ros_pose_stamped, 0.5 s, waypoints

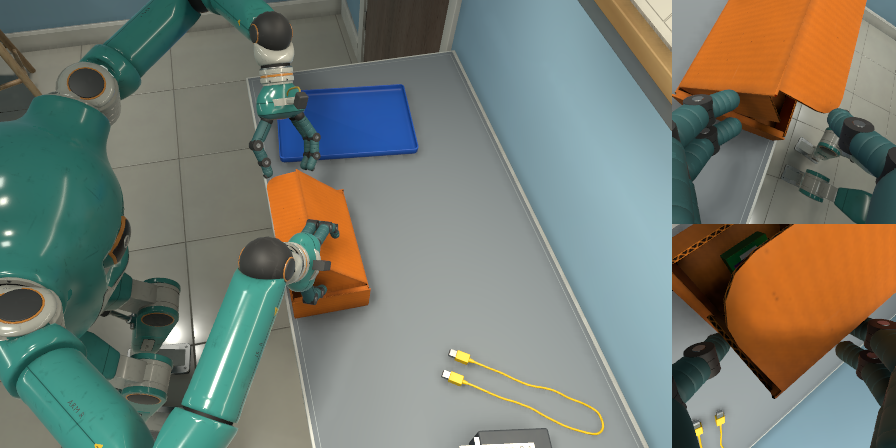R 533 -87 132, 33 48 -81, 14 82 55, 82, tips 0 -50 146, 12 51 147, -12 48 147. L 471 101 163, 9 -67 -74, -85 -43 29, 65, tips 0 42 146, 12 -41 147, -12 -41 147. Base. Camera 524 -587 991, 3 56 -83, 100 -4 1
right_pose: {position: {x: 0.5332, y: -0.0868, z: 0.1323}, orientation: {x: 0.116, y: 0.944, z: 0.272, w: 0.143}}
right_gripper: {position: 0.0822}
right_thumb: {thumb_x: 0.0000, thumb_y: -0.0499, thumb_z: 0.1455}
right_index: {index_x: 0.0115, index_y: 0.0509, index_z: 0.1469}
right_middle: {middle_x: -0.0115, middle_y: 0.0479, middle_z: 0.1466}
left_pose: {position: {x: 0.4711, y: 0.1009, z: 0.1626}, orientation: {x: 0.819, y: -0.445, z: 0.214, w: 0.292}}
left_gripper: {position: 0.0655}
left_thumb: {thumb_x: 0.0000, thumb_y: 0.0419, thumb_z: 0.1456}
left_index: {index_x: 0.0115, index_y: -0.0407, index_z: 0.1468}
left_middle: {middle_x: -0.0115, middle_y: -0.0406, middle_z: 0.1465}
base: {forward: 0.0000, left: 0.0000, turn_left: 0.000}

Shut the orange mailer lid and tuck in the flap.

right_pose: {position: {x: 0.5333, y: -0.0861, z: 0.1311}, orientation: {x: 0.115, y: 0.945, z: 0.271, w: 0.144}}
right_gripper: {position: 0.0804}
right_thumb: {thumb_x: 0.0000, thumb_y: -0.0493, thumb_z: 0.1455}
right_index: {index_x: 0.0115, index_y: 0.0478, index_z: 0.1459}
right_middle: {middle_x: -0.0115, middle_y: 0.0483, middle_z: 0.1466}
left_pose: {position: {x: 0.4768, y: 0.0927, z: 0.1746}, orientation: {x: 0.758, y: -0.585, z: 0.184, w: 0.222}}
left_gripper: {position: 0.0651}
left_thumb: {thumb_x: 0.0000, thumb_y: 0.0413, thumb_z: 0.1454}
left_index: {index_x: 0.0115, index_y: -0.0398, index_z: 0.1468}
left_middle: {middle_x: -0.0115, middle_y: -0.0402, middle_z: 0.1465}
base: {forward: 0.0000, left: -0.0002, turn_left: 0.000}
